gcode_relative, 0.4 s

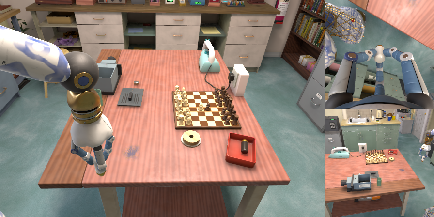R 395 253 189, -1 1 -100, 100 -1 -1, 17, tips 0 -17 145, 14 8 145, -15 8 145. Base. Camera 558 -108 637, -1 79 -61, 100 3 2

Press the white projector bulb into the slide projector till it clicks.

G91 G1 X0.0 Y0.0 Z0.0 A0.0 B0.0 C0.0 S23.2
M100 (base) -48.0 49.8 0.1
